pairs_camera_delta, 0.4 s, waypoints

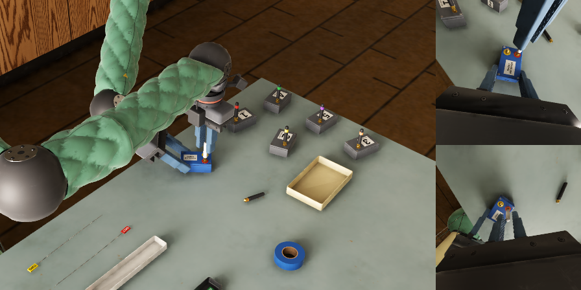R -27 -2 1593, -5 78 63, 76 44 -48, 18. L -75 33 1636, 73 52 44, 1 63 -78, 44. Camera 1879, 5 -77 -63

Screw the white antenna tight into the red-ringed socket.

R: position x=+0 y=+0 z=+0 rotation rx=+0.0 ry=+0.1 rz=+0.0 grip=-18 | L: position x=+0 y=+0 z=+0 rotation rx=+0.4 ry=+0.1 rz=+0.2 grip=-10
